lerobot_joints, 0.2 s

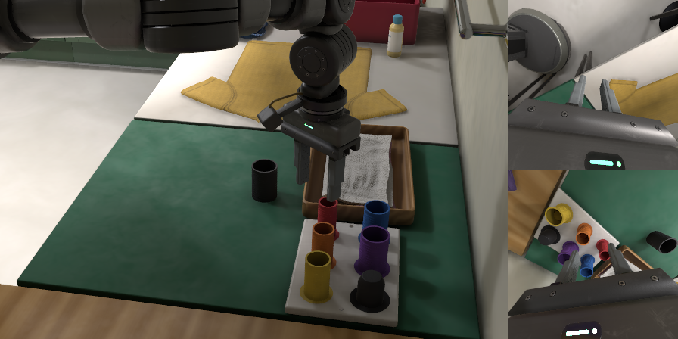R joints 110 56 -121 90 -76 11 108, 518 -482 145, 1 0 -100, -25 97 0, 52. L joints 114 32 -116 118 -70 12 93, 470 230 182, 0 0 -100, 98 17 0, 27. Torso joints 688. Camera 28 -1213 716, 39 75 -53, 88 -47 -1
{"right_j1.pos": 110.0, "right_j2.pos": 55.6, "right_j3.pos": -120.8, "right_j4.pos": 90.3, "right_j5.pos": -75.5, "right_j6.pos": 10.9, "right_j7.pos": 108.4, "right_grip.pos": 47, "left_j1.pos": 114.1, "left_j2.pos": 32.1, "left_j3.pos": -115.8, "left_j4.pos": 117.8, "left_j5.pos": -69.9, "left_j6.pos": 12.3, "left_j7.pos": 93.2, "left_grip.pos": 25, "t1.pos": 688.1}

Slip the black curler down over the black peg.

{"right_j1.pos": 111.2, "right_j2.pos": 51.1, "right_j3.pos": -120.5, "right_j4.pos": 95.0, "right_j5.pos": -75.2, "right_j6.pos": 12.2, "right_j7.pos": 116.6, "right_grip.pos": 52, "left_j1.pos": 114.2, "left_j2.pos": 32.1, "left_j3.pos": -115.7, "left_j4.pos": 117.7, "left_j5.pos": -70.0, "left_j6.pos": 12.5, "left_j7.pos": 93.2, "left_grip.pos": 25, "t1.pos": 686.9}
